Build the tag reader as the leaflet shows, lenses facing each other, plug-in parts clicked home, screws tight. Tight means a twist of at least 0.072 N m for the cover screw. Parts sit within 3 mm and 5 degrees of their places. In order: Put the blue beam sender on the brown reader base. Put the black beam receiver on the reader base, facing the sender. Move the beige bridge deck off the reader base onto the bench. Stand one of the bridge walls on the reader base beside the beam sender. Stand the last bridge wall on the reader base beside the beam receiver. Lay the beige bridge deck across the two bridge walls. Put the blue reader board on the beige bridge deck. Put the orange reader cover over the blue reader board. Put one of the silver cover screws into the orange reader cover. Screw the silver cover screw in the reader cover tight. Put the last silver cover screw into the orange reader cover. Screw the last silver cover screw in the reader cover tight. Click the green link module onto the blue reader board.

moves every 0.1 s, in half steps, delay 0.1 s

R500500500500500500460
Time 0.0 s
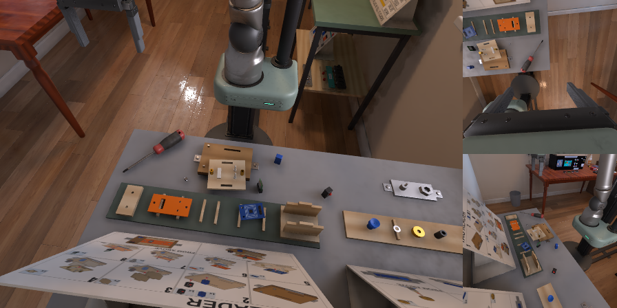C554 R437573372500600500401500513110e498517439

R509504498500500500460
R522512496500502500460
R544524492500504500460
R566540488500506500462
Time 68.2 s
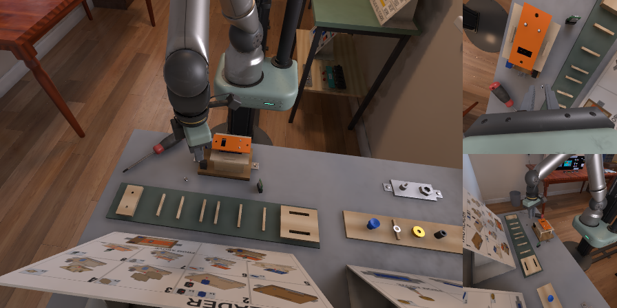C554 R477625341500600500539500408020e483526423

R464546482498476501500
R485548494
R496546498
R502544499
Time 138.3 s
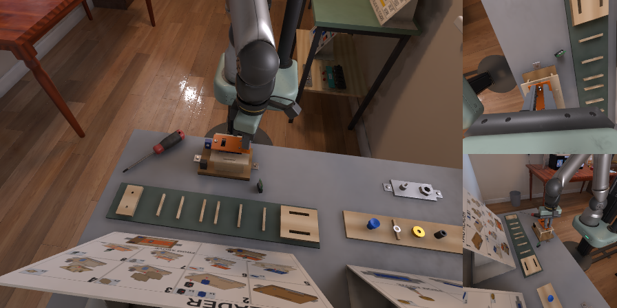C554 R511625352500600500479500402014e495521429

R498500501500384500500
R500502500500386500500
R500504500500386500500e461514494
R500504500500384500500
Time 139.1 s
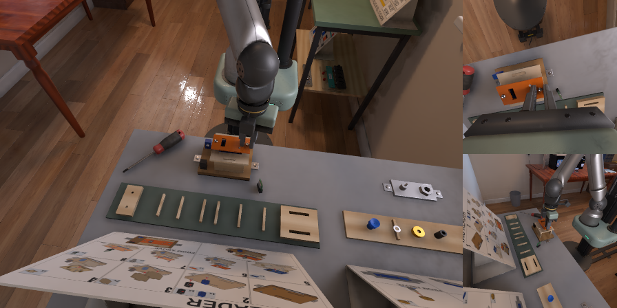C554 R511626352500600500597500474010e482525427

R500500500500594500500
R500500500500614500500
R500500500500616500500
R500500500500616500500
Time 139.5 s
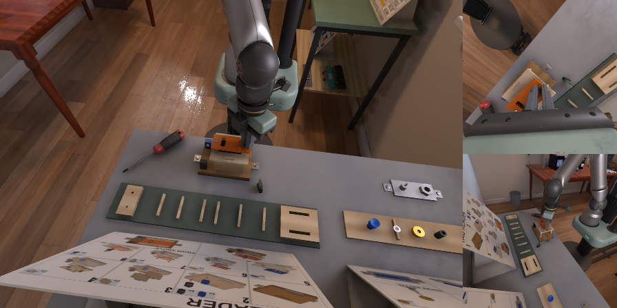C554 R511626352500600500548500412008e490522428

R500500500500616500500
R500500500500616500500
R500500500500616500500
R500500500500616500500
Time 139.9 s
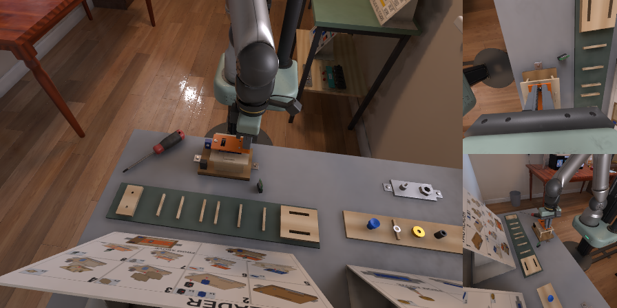C554 R511626352500600500472500404008e495521428

R500500500500616500500
R500500500500616500500
R500500500500616500500
R500500500500616500500
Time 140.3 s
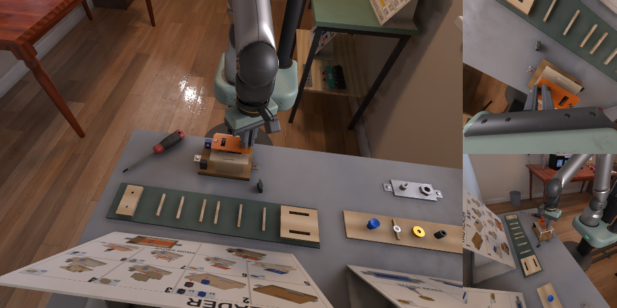C554 R511626352500600500404500473008e501520429

R500500500500616500500e507498500
R500500500500616500500
R500500500500616500500
R500500500500616500500
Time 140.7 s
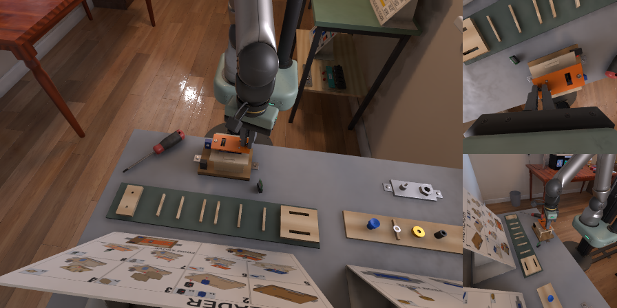C554 R511626352500600500413500549008e502520429

R500498500500616500500
R500498500500616500500
R500500500500616500500
R500500500500618500500
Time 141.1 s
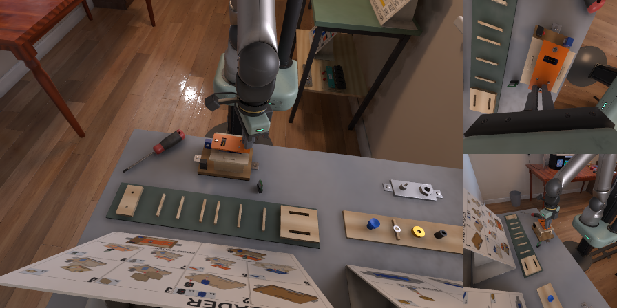C554 R511626352500600500483500599008e506519429

R500500500500616500500
R500500500500616500500
R500500500500616500500
R500500500500616500500
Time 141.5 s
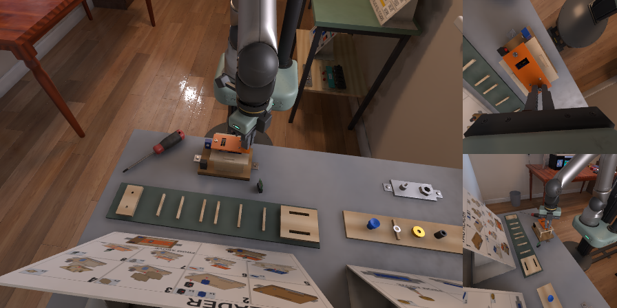C554 R511626352500600500567500574008e508519429

R500500500500608500500
R500500500500568500500
hold
hold
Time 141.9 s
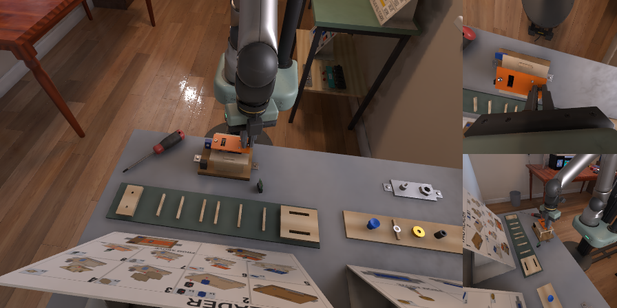C554 R511626352500600500598500520008e510519429

hold
R500500500500450500510e488500501
R500500500500400500506
R498500501500386500500
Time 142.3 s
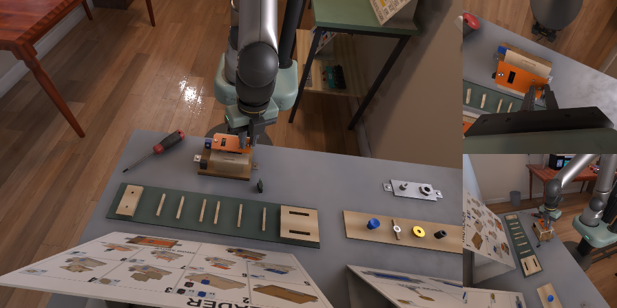C554 R511626352500600500589500545018e509519429

R500500500500384500500
R500500500500384500500
R500500500500384500500
R500500500500384500500
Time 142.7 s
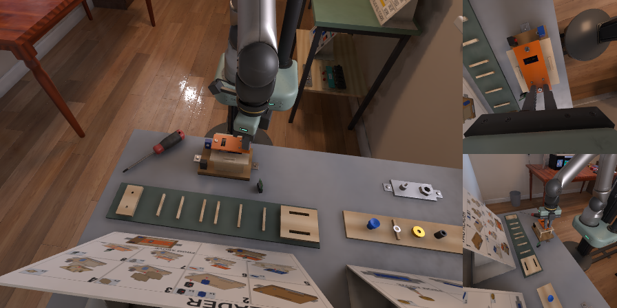C554 R511626352500600500521500598014e507519429

R500500500500384500500
R500500500500384500500
R500500500500384500500
R500500500500382500500
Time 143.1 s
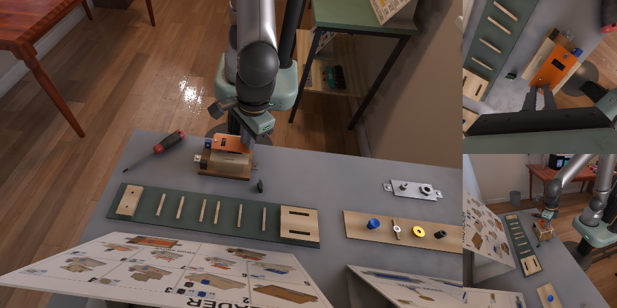C554 R511626352500600500437500577014e505519429

R500500500500382500500e480502500
R500500500500384500500
R500500500500384500500
R501500502500384500500
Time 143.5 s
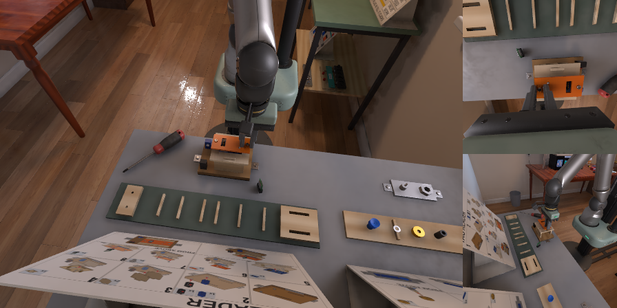C554 R511626352500600500400500498014e501520429

R500500500500384500500
R499500498500384500500
R500500500500384500500
R500500500500384500500
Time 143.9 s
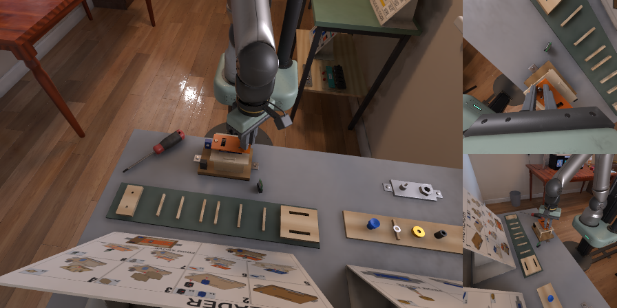C554 R511626352500600500448500414014e497520429

R500500500500386500500e473506497
R500500500500384500500
R500500500500384500500
R500500500498384501500
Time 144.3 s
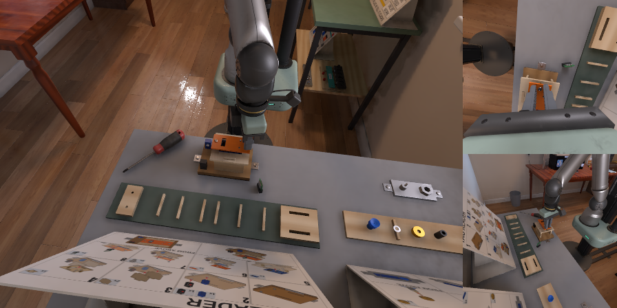C554 R511626352500600500524500403014e493521428

R499500498500384500500
R500500500500384500500e458514494
R500500500500392500500
R498500501500434500500
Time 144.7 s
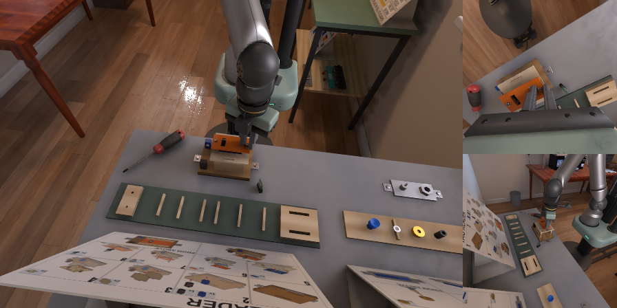C554 R511626352500600500590500457014e486524427

R502500499500486500486
R500500500500546500500
R500500500500594500500
R500500500500614500500
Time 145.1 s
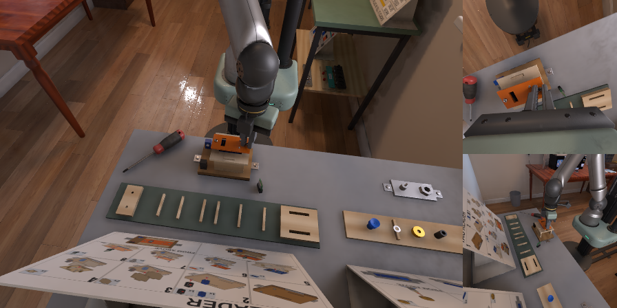C554 R511626352500600500587500451008e484524427

R500500500500618500500
R500500500500618500500
R500500500500616500500
R500500500500616500500
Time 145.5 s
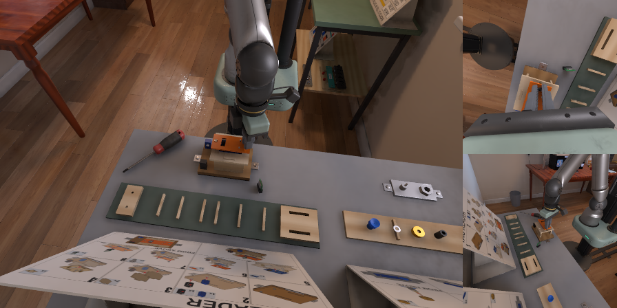C554 R511626352500600500516500401008e492522428

R500500500500616500500
R500500500501614502500
R500500500501616502500
R500500500500616500500
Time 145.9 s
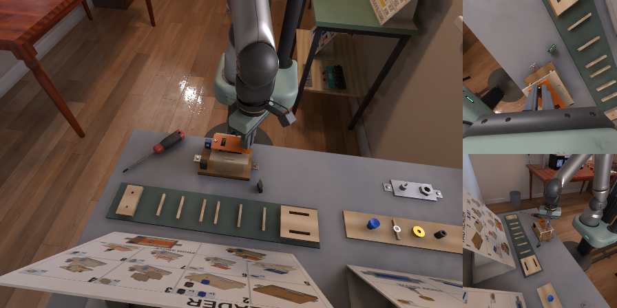C554 R511626352500600500425500434008e499520429

R500500500500616500500
R500500500500616500500
R500500500500616500500e508498501
R500500500500616500500
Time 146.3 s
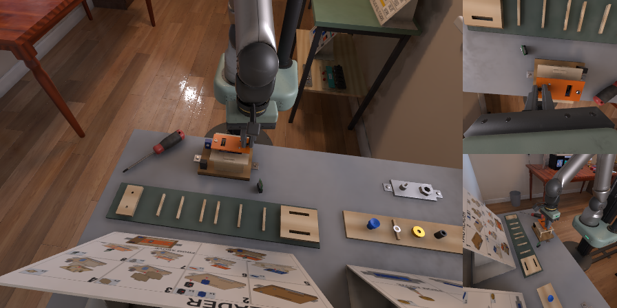C554 R511626352500600500400500506008e502520429

R500500500500616500500
R500500500500616500500
R500500500500616500500
R500500500500618500500
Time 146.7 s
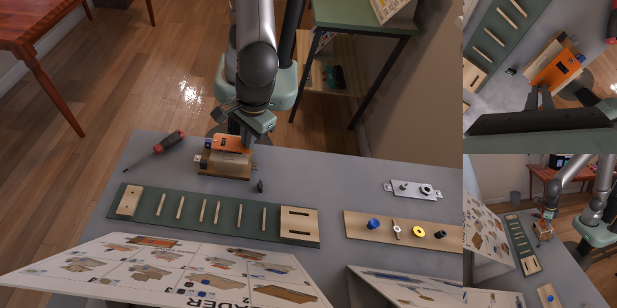C554 R511626352500600500442500582008e504520429

R500500500500616500500
R500500500500616500500
R500500500500616500500
R500500500500616500500
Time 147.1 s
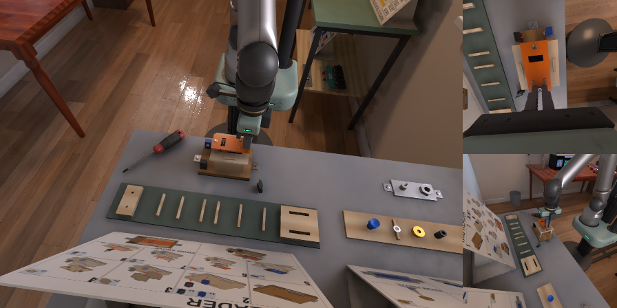C554 R511626352500600500528500596008e507519429

R500500500500616500500
R500500500500616500500
R500498500500608500500e503500500
R500498500500568500500
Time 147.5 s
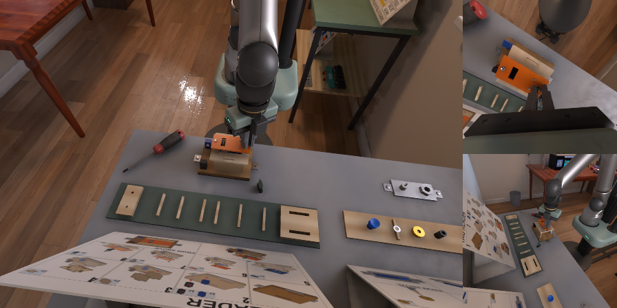C554 R511626352500600500592500539008e510519429

hold
R500500500
hold
hold
R500500500500454500510
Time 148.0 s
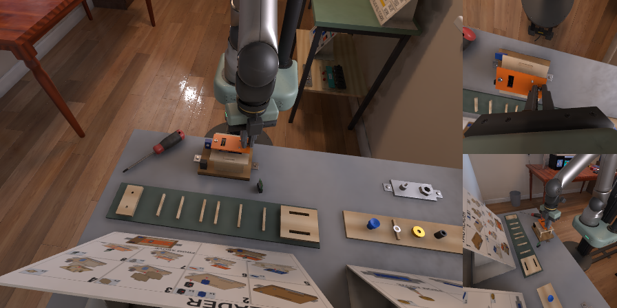C554 R511626352500600500598500520008e510519429

R500500500500406500506
R498500501500392500500
R500500500500392500500
R500500500500390500500
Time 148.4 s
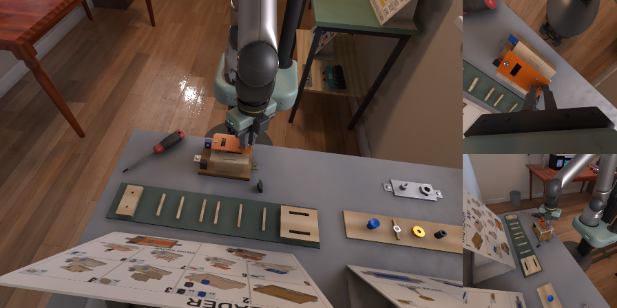C554 R511626352500600500564500577014e508519429

R500500500500390500500
R500500500500390500500
R500500500500390500500
R500500500500390500500
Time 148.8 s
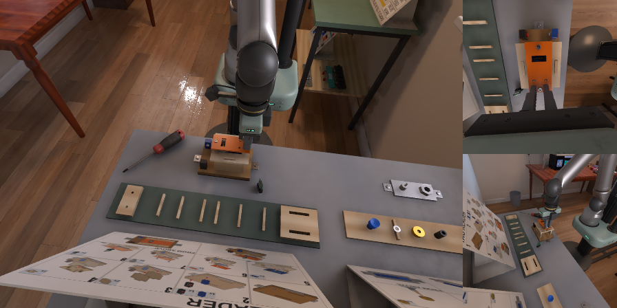C554 R511626352500600500496500600014e506519429

R500500500500390500500
R500500500500392500500
R500500500500392500500e482502499
R500500500500390500500
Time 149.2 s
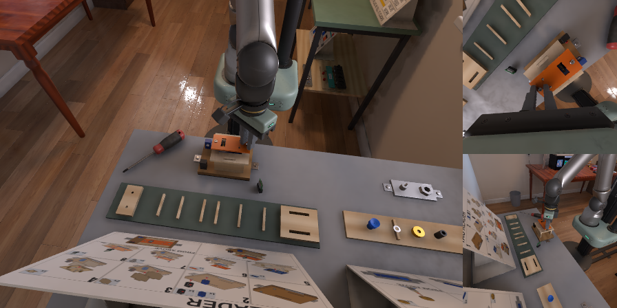C554 R511626352500600500422500563014e504519429

R500500500500390500500
R503500500500390500500
R500500500500390500500
R499500498500390500500
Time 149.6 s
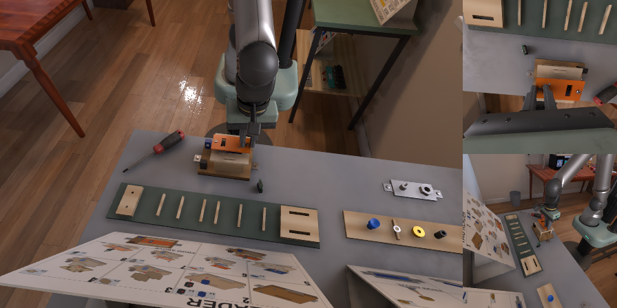C554 R511626352500600500401500483014e501520429

R500500500500392500500
R500500500500390500500
R500500500500390500500e477504500
R500500500500390500500
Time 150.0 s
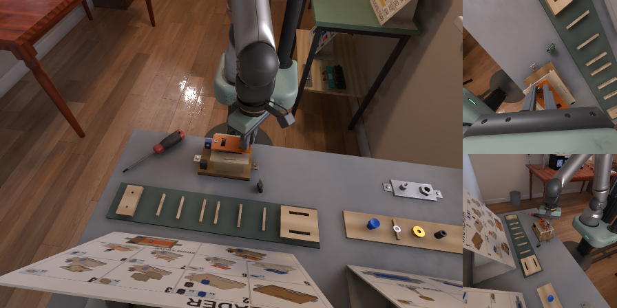C554 R511626352500600500456500410014e496521428

R498500501500390500500
R500500500500392500500
R500500500500392500500
R500500500499390498500e466508498
